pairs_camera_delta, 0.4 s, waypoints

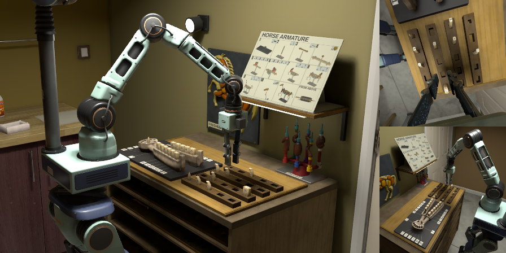R 157 120 1867, -1 96 28, 77 -17 62, 28. Base. Camera 767, 1 -96 -27

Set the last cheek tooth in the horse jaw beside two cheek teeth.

position x=+48 y=+44 z=-60 rotation rx=-0.2 ry=+1.2 rz=+0.4 | base forward=+0 left=+0 turn_left=+0.0
